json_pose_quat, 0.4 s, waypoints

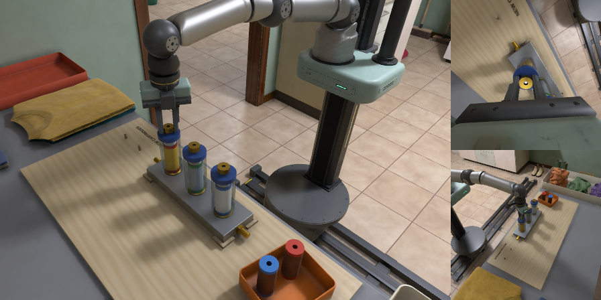R 779 7 183, 2 -1 -100, -88 48 -2, 25. Base. Camera 1173 619 688, -54 -56 -63, -73 69 1
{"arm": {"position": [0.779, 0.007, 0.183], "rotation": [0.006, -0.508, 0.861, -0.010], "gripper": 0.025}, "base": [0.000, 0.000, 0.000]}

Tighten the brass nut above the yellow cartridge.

{"arm": {"rotation": [0.012, -0.245, 0.969, -0.006], "gripper": 0.035}}
